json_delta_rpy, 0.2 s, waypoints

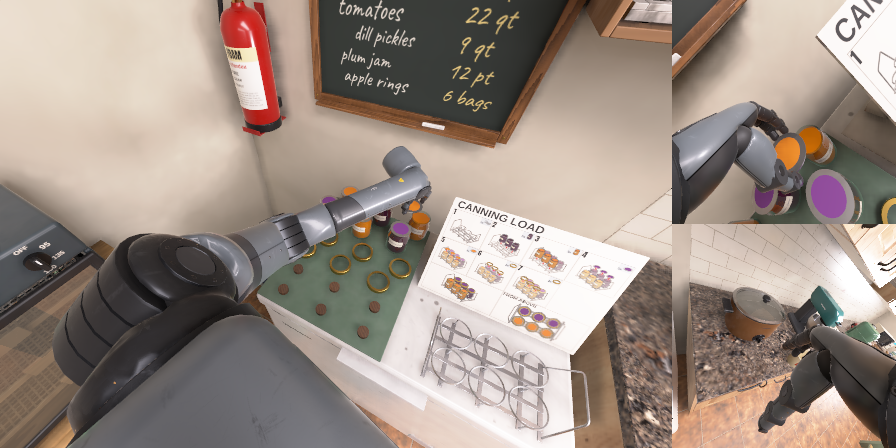R 429 -499 443, 2 -1 -100, 82 -57 2, 96, tips 17 -13 122, 29 106 123, 6 107 125, -18 107 121. L 722 245 167, -1 0 -100, -99 11 1, 64, tips 17 -7 123, 27 -87 125, 6 -87 124, -13 -40 64. Base. Camera 110 51 741, 51 43 -75, 65 -76 0

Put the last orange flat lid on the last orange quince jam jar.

{"right": {"position": {"x": -0.1, "y": 0.0, "z": 0.0}, "rotation": {"roll": 0.1, "pitch": 0.0, "yaw": 0.0}}, "left": {"position": {"x": 28.2, "y": 7.4, "z": -9.5}, "rotation": {"roll": 0.3, "pitch": -0.5, "yaw": 1.9}, "grip": 0.62, "thumb": {"thumb_x": 0.0, "thumb_y": -2.6, "thumb_z": 0.1}, "index": {"index_x": 0.0, "index_y": 0.9, "index_z": 0.0}, "middle": {"middle_x": 0.0, "middle_y": 1.6, "middle_z": -0.1}, "ring": {"ring_x": 0.1, "ring_y": 0.0, "ring_z": 0.5}}}
